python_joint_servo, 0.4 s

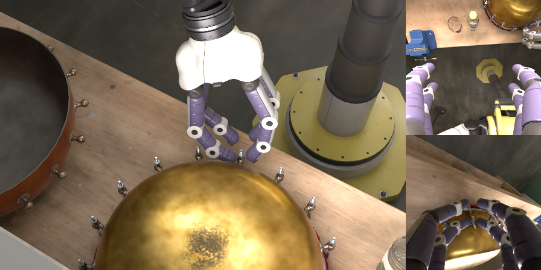R joints 122 27 -116 112 106 -44 -42, 652 7 75, 22 42 -88, -54 80 25, 18, tips 30 -22 234, 29 22 235, -29 21 235, -29 -21 235. L joints 153 47 -114 104 -45 104 -36, 491 353 400, 0 0 -100, 0 -100 0, 202, tips 29 117 235, 29 -117 235, -29 -117 235, -29 117 235. Torso joints 533. Camera 1131 300 1101, -38 -31 -87, -58 81 -3
right.servo_j([2.138, 0.478, -2.024, 1.961, 1.844, -0.767, -0.729])
right.gripper.move(0.018)
right.move_thumb(0.030, -0.022, 0.234)
right.move_index(0.029, 0.022, 0.235)
right.move_middle(-0.029, 0.021, 0.235)
right.move_ring(-0.029, -0.021, 0.235)
left.servo_j([2.666, 0.814, -1.989, 1.816, -0.780, 1.816, -0.626])
left.gripper.move(0.202)
left.move_thumb(0.029, 0.117, 0.235)
left.move_index(0.029, -0.117, 0.235)
left.move_middle(-0.029, -0.117, 0.235)
left.move_ring(-0.029, 0.117, 0.235)
torso.move(0.533)

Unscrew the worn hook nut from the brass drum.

right.servo_j([2.073, 0.298, -1.890, 1.719, 1.975, -1.209, -0.658])
right.gripper.move(0.011)
right.move_thumb(0.030, -0.018, 0.234)
right.move_index(0.029, 0.017, 0.233)
right.move_middle(-0.029, 0.016, 0.233)
right.move_ring(-0.029, -0.016, 0.233)
